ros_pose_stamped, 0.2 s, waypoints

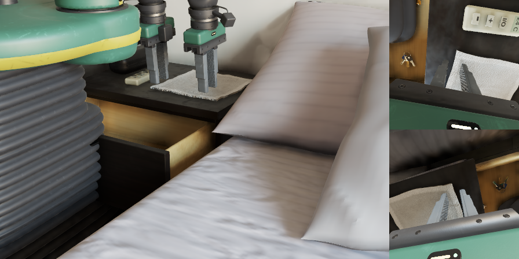R 380 -269 200, 9 -1 -100, -99 10 -9, 28. L 392 -120 199, 8 -1 -100, 99 -9 9, 28. Base. Camera -712 -856 570, 81 46 -37, 49 -87 -1
right_pose: {position: {x: 0.3799, y: -0.2692, z: 0.2003}, orientation: {x: -0.670, y: 0.741, z: -0.033, w: 0.031}}
right_gripper: {position: 0.0278}
left_pose: {position: {x: 0.3919, y: -0.1203, z: 0.1992}, orientation: {x: 0.737, y: 0.674, z: 0.026, w: 0.034}}
left_gripper: {position: 0.0277}
base: {forward: 0.0000, left: 0.0000, turn_left: 0.000}

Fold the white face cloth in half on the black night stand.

right_pose: {position: {x: 0.3803, y: -0.2684, z: 0.1998}, orientation: {x: -0.670, y: 0.741, z: -0.032, w: 0.031}}
left_pose: {position: {x: 0.3926, y: -0.1209, z: 0.1987}, orientation: {x: 0.737, y: 0.674, z: 0.026, w: 0.034}}
